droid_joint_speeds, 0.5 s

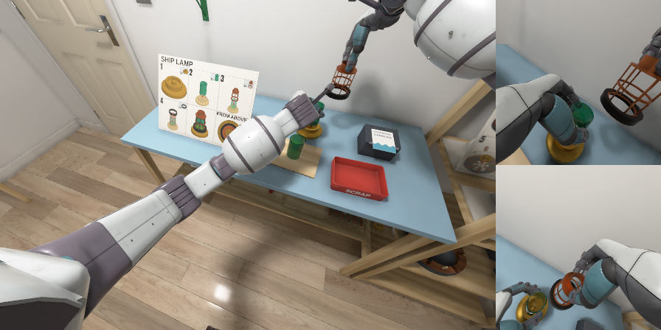R joints 112 29 -68 75 56 -78 45, 957 -122 288, 0 5 -100, 100 -4 -1, 38, tips 21 27 153, 34 84 155, 9 85 154. L joints 69 13 -43 92 -2 -67 108, 917 -55 114, 54 -58 -61, -73 -68 0, 51, tips 21 -20 153, 30 -90 154, 6 -91 155. Torso joints 423. Base. Camera 214 21 569, 60 18 -78, 28 -96 0

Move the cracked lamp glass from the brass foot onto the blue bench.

[0.00, 0.00, 0.00, 0.00, 0.00, 0.00, 0.00, 0.81, 0.000, 0.000, 0.000, 0.000, 0.000, 0.000, 0.000, 0.000, 0.000, 0.10, 0.01, 0.08, -0.20, 0.03, 0.07, -0.02, 0.70, 0.000, 0.000, 0.000, 0.000, 0.000, 0.000, 0.000, 0.000, 0.000, 0.000, 0.000, 0.000, 0.000]
